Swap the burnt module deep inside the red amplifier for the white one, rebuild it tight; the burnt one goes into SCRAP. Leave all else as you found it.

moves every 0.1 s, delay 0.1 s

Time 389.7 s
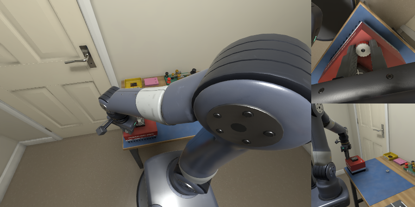C553 R467633309500600500408500539024e526525272

R501500500500512500500
R501500500500505500500
hold
hold
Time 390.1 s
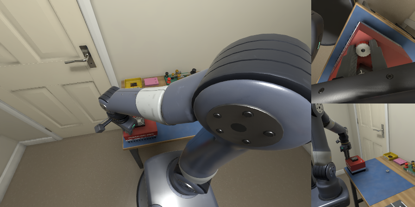C553 R467633309500600500415500552024e526525272

hold
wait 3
R501500500500501500510
R501500500500501500508
hold
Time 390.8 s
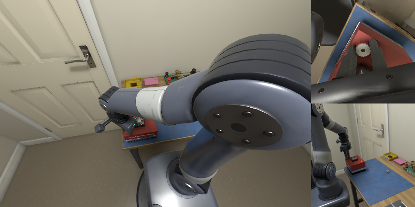C553 R467634309500600500415500553029e526525272

hold
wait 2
R501488500500498500500
R502477502500493500506
R509478511500480500500
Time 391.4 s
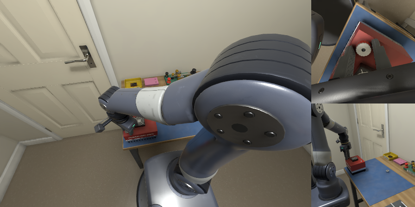C553 R467632309500600500415501552032e527525271

R517486522500468500500
R525494533500464500500
R530501540500466500500
R533506543500469500500
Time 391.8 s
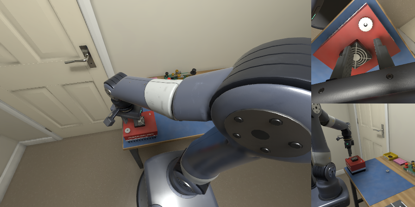C553 R474625317500600500401500515038e531525270

R532509543500473499500
R532511543500475499500
R532512543500476500500
R532514543501476500500
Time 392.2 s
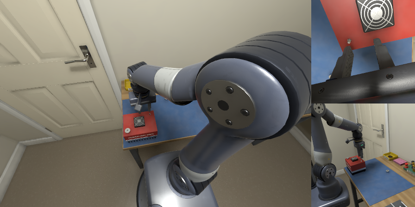C553 R487629336500600499404500473038e528526276

R532515543501476499500
R531517542501476499500
R530518541501476500500
R530520541500474500500
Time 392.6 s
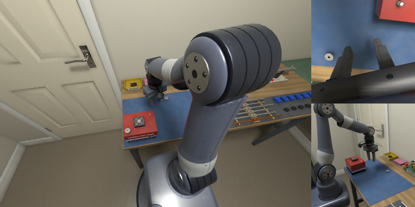C553 R501635355500600500419499441038e526528289

R529521540500472499500
R527523536501470499500
R523524531501469500500
R514520520500478500500
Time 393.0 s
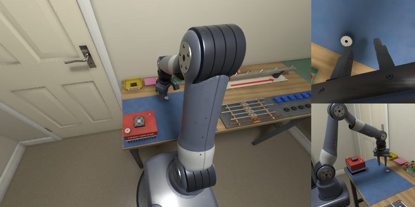C553 R513644372500600499450499414038e526534305

R507514509500490500500
R503507503
hold
hold
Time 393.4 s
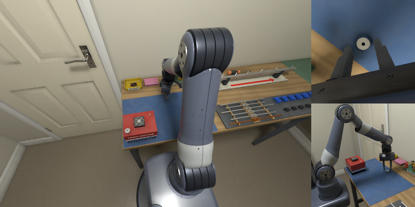C553 R517651377499600499469499405038e527538313

hold
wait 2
R499499499
hold
hold
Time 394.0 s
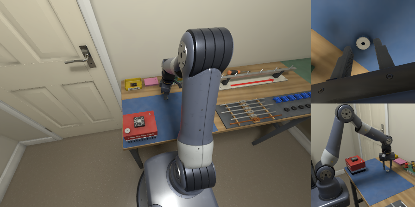C553 R517651377500600500469500405038e527538313

hold
R500506499
R501511499
R501512499
R501510500
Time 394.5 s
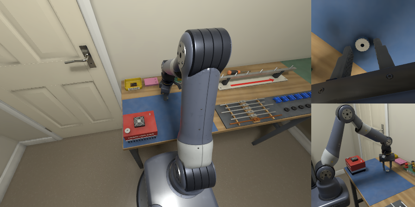C553 R517653377500600500469499405038e527538314

R500506499
R500503499
hold
hold
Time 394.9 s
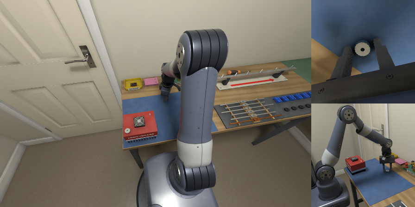C553 R517657377500600500468500405038e527539316

R501499500500500500481
hold
hold
hold
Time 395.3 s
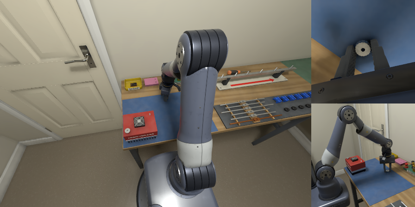C553 R517657377500600500468499405025e527540316

hold
R500499499500500500494
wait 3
R500488499501496500500
R499477497501489500500
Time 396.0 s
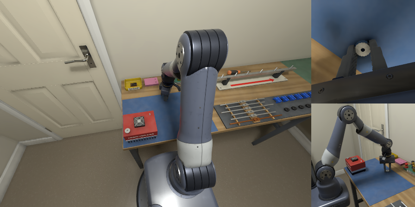C553 R517656377500600499469499405024e527540316

R495473489500470500500
R490473480499453500500
R484472469499447500500
R479472461500448500500
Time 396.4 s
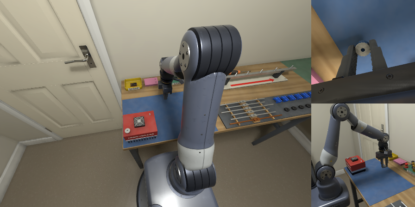C553 R515646373500600500510500401024e527534307

R477473457500450500500
R476476456499453500500
R476478455499453500500
R476480455499451500500
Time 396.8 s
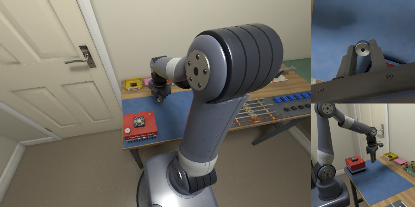C553 R505634355500600500575500434024e527528288

R477484457499448500500
R479489462499447500500
R485496473499457501500
R491503483499468501500
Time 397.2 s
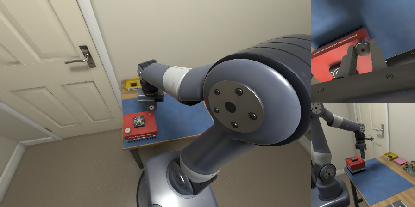C553 R494627336501600500599499513024e530525273

R496507493500483500500
R499508498500494500500
hold
hold
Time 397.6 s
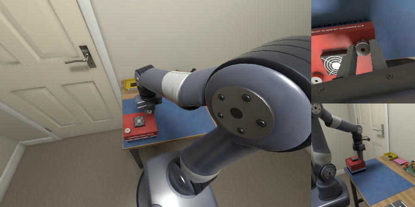C553 R492630332500600500594500534024e531525272

R501500500
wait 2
R500500501
R500502501
R501504500
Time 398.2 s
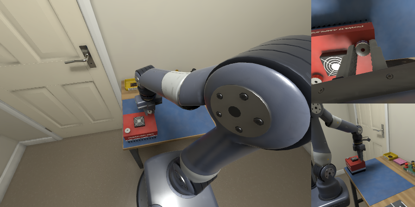C553 R492630333500600500594500534024e531525272

R501504500
R501505500
R501505500
R500505499
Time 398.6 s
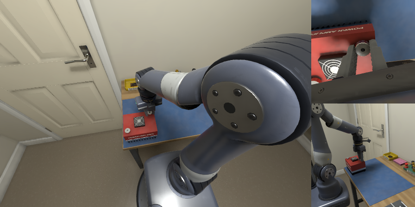C553 R492633333500600500594500534024e530525273

R501500500
R500499500
hold
hold
hold
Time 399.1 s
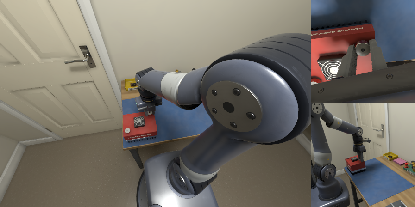C553 R492633333500600500594500534024e530525273

hold
R500500500500525500500
R500500499500550500500
R500500500500560500500
R500500500501560500500
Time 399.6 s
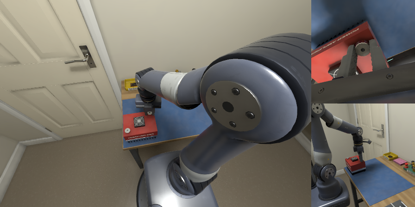C553 R492633333500600500599500487024e530525274

R500500500501560500500
R500500500500559501500
R500500500500560501500
R500500500501560500500
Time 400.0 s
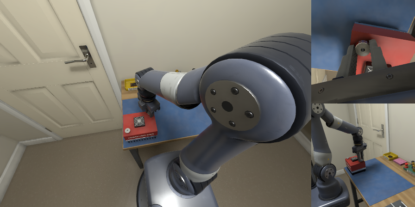C553 R492633333500600500552500414024e530525274

R500500500501560500500
R501500500500560501500
R501500500500560501500
R501500500500560500500
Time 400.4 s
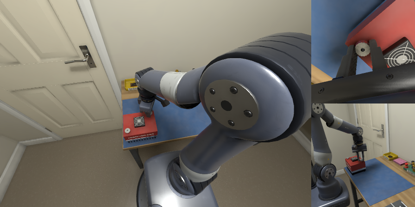C553 R492633333500600500466500406024e529525274

R501500499500561500500
R501500499501561500500
R501500499501560500500
R501500499500560500500
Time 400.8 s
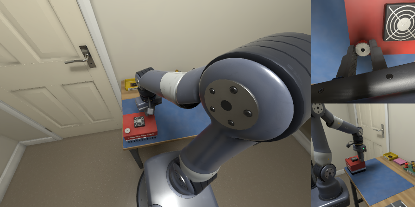C553 R492633333500600500405500468024e529525274

R501500499500561500500
R501500499500560500500
R501500499500560501500
R500500498501560501500
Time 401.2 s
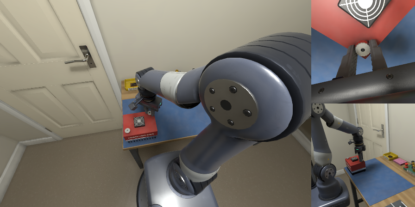C553 R492633333500600500416500555024e529525274

R500500498501560500500
R500500498500559500500
R500500499500560501500
R500500499500561501500
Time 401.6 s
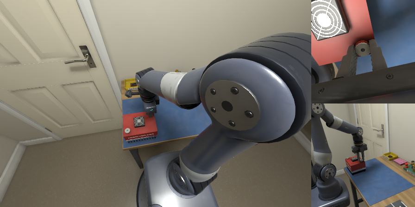C553 R493633333500600500490500600024e529525274

R500500499501560501500
R500500499501556500510
R500500499500535500507
R500500500500513500500
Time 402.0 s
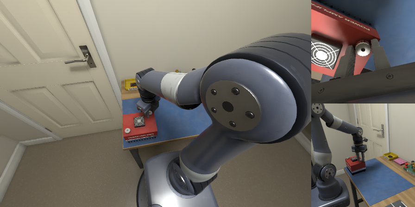C553 R493633333500600500567500574034e530525274

hold
hold
hold
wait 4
R501499501500475500500
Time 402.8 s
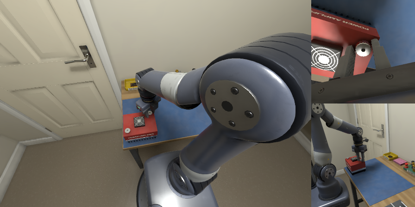C553 R492633333500600500571500571031e530525274

R501499501500450500500
R501499500500441500500
R500499500499441500500
R500499500499441500500
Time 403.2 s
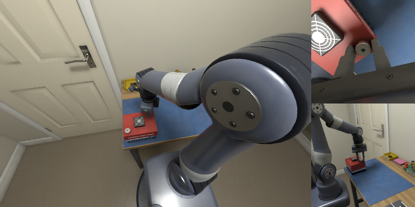C553 R493633333500600500509500600031e530525274

R500500500500440500500
R501500500500440500500
R501500500500440500500
R501500500499440500500
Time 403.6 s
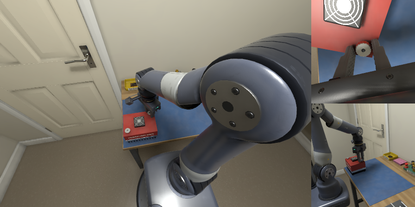C553 R492633333500600500428500569031e530525274

R500499500499440500500
R500499500500440500500
R501500500500440500500
R501500500500440500500
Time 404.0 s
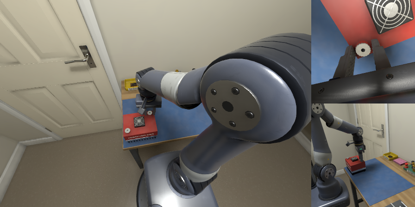C553 R492633333500600500401500487031e530525274

R500500500500440500500
R500500500500441499500
R501500500500440499500
R501499500499439500500
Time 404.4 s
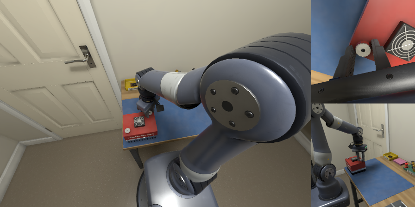C553 R492633333500600500449500414031e530525274

R501499500499440500500
R500500500500440500500
R500500499500440500500
R501500499500440500500
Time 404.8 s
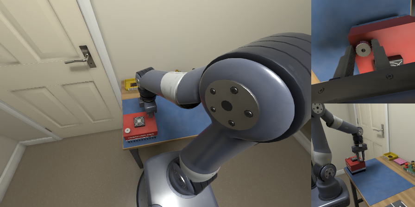C553 R492633333500600500536500407031e529525274

R501500500500440500500
R501500500500440500500
R501499500500440500500
R501499500500440500500
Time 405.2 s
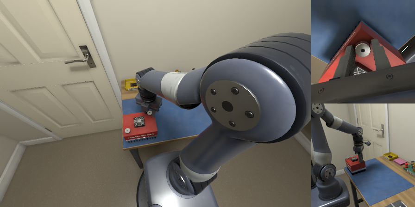C553 R492633333500600500595500470031e530525274

R500500500500445500488
R500500500500465500500
hold
R501500500500498500500
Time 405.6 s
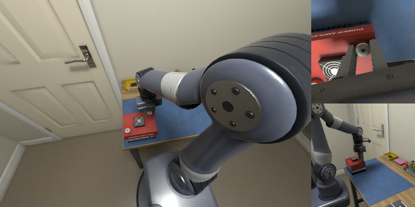C553 R492633333500600500594500533025e530525274

R501500500500500500494
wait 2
R501500500500525500500
R501500500500550500500
R501500500500559500500
